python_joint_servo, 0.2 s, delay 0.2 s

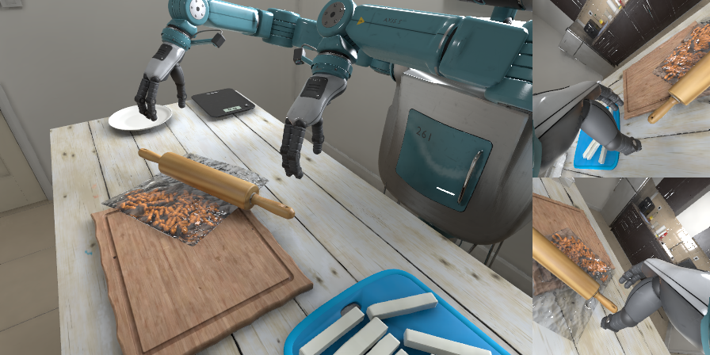R joints 113 52 -87 66 97 -66 -12, 654 -365 166, 6 -4 -100, 90 43 4, 73, tips 15 3 125, 21 91 125, 4 91 125. L joints 122 -2 -92 84 77 -106 105, 507 -28 165, -2 8 -100, -90 -44 -2, 73, tips 15 -3 124, 21 -91 125, 4 -91 125. Torso joints 249. Camera 799 345 460, -40 -71 -58, -86 50 -1
right.servo_j([1.973, 0.903, -1.525, 1.160, 1.688, -1.148, -0.211])
right.gripper.move(0.073)
right.move_thumb(0.015, 0.003, 0.125)
right.move_index(0.021, 0.091, 0.125)
right.move_middle(0.004, 0.091, 0.125)
left.servo_j([2.136, -0.041, -1.604, 1.459, 1.352, -1.858, 1.826])
left.gripper.move(0.073)
left.move_thumb(0.015, -0.003, 0.124)
left.move_index(0.021, -0.091, 0.125)
left.move_middle(0.004, -0.091, 0.125)
torso.move(0.249)

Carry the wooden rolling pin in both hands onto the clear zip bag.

right.servo_j([1.999, 0.926, -1.524, 1.204, 1.689, -1.176, -0.183])
right.move_thumb(0.015, 0.003, 0.124)
left.servo_j([2.180, -0.020, -1.613, 1.495, 1.408, -1.858, 1.840])
left.move_middle(0.004, -0.090, 0.125)
